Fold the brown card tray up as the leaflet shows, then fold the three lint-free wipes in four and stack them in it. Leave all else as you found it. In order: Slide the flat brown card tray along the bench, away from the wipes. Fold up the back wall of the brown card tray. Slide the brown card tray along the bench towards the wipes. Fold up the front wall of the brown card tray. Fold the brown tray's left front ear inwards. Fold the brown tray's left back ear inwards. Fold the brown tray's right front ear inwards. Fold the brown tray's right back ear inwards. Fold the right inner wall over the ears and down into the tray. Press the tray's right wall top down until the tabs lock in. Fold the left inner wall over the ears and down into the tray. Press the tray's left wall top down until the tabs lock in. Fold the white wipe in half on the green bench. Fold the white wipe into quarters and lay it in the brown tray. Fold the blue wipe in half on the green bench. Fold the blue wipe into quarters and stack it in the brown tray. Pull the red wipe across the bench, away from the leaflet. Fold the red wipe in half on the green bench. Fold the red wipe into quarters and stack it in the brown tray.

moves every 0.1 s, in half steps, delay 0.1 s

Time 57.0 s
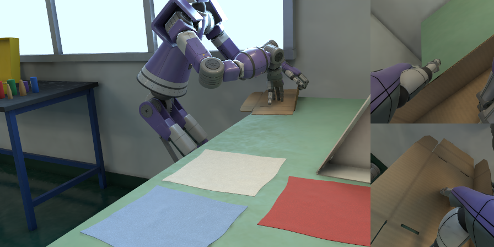C516 R586602678489597478538524589096t515494624i525640601m505651603r487631608e519559635 L615598707502600504405500533000t565404580i523419605m505416611r487421606e572579780

L481504507r501502499
Rm497495506 L482506505i501501500
L481508507r501503499
Rm498500500 L481510507
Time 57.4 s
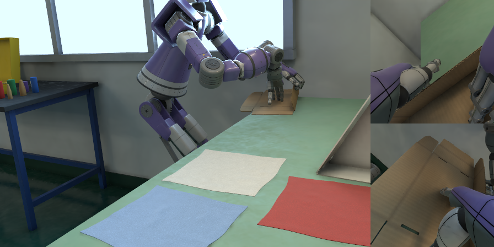C516 R586602678489597478538524589096t515494624i525640601m504651605r486631609e519559635 L611598708502600504405500533000t565404580i523419605m505416611r487420605e571580782

Rm499504494 L482512505i500501499
L482514505r500503500
Rm500505494 L482516505r499503500
Rm500505494 L484518506i500502499r499503500
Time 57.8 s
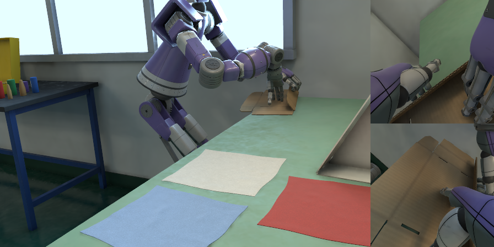C516 R586602678489597478538524589096t515494624i525640601m504653603r486632608e519559635 L608600709502600504405500533000t565404580i524419605m505415611r487421605e569581784

Rm501504494 L486520504
Rm501502497 L487522503i499502500r500503500
R497516503m500497503 L487524503
Rm500494507 L489524503m501503502
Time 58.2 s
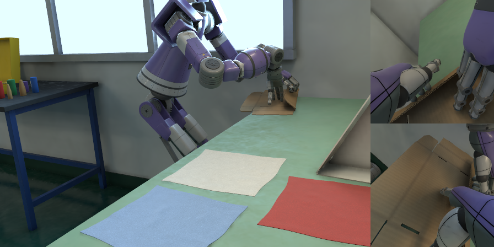C516 R586602678489597478538525589096t515494624i525640601m504657597r487632608e519559635 L606601710503600504405502532000t565404580i523419604m504414610r487422605e567582785

Li500502501
hold
R496516501m500496504 L489522503m501504502
Rm500494506
Rm500493508 Li500503501m501505502
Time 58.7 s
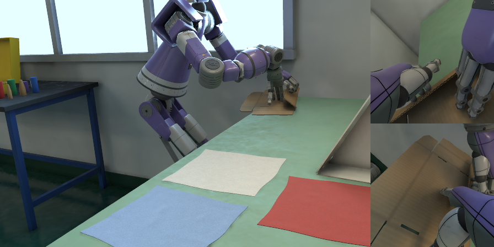C516 R586602678490597478538524589096t515494624i525640601m504652603r487631608e519559635 L606601710505600503405503532000t565404580i523419604m504414610r486421605e567582785

Rm500492508 Lr501503501
Rm500491509 Lm501506502
hold
Rm501492507 Li499503501m501506502
Rm501493506
Rm501494505 Lm501507502
Lr500503500
Rm501495505
hold
Rm501496505 Lm501507501
Li500503500m501508501r500502500
hold
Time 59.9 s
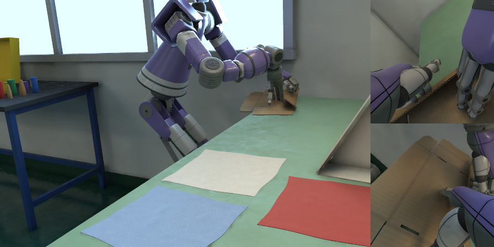C516 R586602678490597478538524589096t515494624i525640601m504651604r487631609e519559635 L606601710505600503405504532000t565404580i523420605m505415611r487422606e567582785

Rm500495506
Rm500494505
Rm500498501
Rm500503496
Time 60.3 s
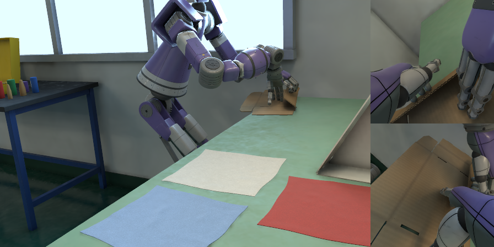C516 R586602678490597479538524589096t515494624i525640601m504651605r487631609e519559635 L606601710505600503405503532000t565404580i523420605m505415611r487422606e567582785

Rm499500499 Lm501508501r500501500
hold
Rm499497503 L489522501m501509501
Rm500496505 L491516502
Rm500494507 L496508501
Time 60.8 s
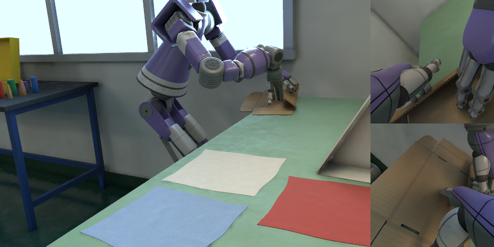C516 R586602678490597478538524589096t515494624i525640601m504652603r487632608e519559635 L606601710505600503405503532000t565404580i523420605m505415611r487423606e567582785

Rm500494507 L503498497
Rm500493508 L510492494i500501499r500499500
Rm500492508 L519486491
Rm500493507 L528484489i500498500m500505499
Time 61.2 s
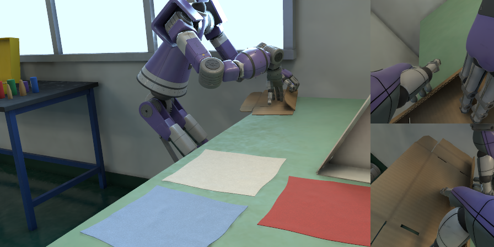C516 R586602678490597478538524589096t515494624i525640601m504651605r488631609e519559635 L607600710502600504405501533000t565404580i523422605m506419612r487423606e568581784

Rm500497503 L534488489r500499500
Rm500499500 L537492488m499501499
Rm500502497 L537498488i500499500m499500499
Rm500502497 L537502488m499499500
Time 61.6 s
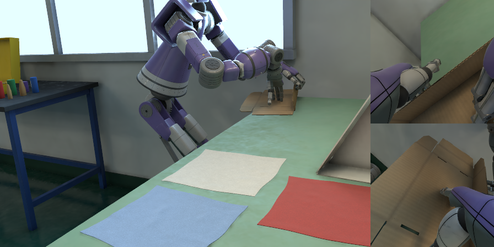C516 R586602678489597478538524589096t515494624i525640601m504652604r488631608e519559635 L614597707501600505405500533000t565404580i523420605m505422612r487422606e572579780

Rm500499500 L534504491m500496500
Rm500497503 L531502494m500495500e518488497
Rm500495505 L525500499m500495500
Rm500494507 L520498504
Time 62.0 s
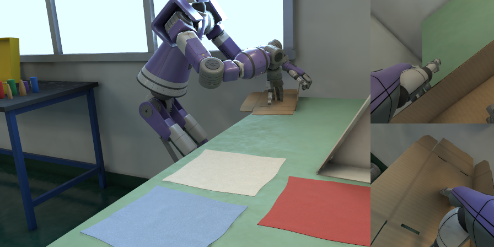C516 R586602678489597478538524589096t515494624i525640601m504652603r488632608e519559635 L621597705501600505405500533000t565404580i523420605m505418611r487422606e575577778

Rm500495506
hold
Rm500495506
hold
Rm500494506 L502498501
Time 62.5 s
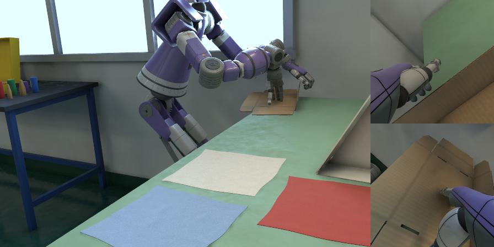C516 R586602678489597478538524589096t515494624i525640601m504652604r488631608e519559635 L622597706501600505405500533000t565404580i523420605m505416611r487422606e576576779

L506486502
Rm500497503 L509472507498498501500
Rm500497502 L509462511496498501500
Rm500498501 L509460513495498503500
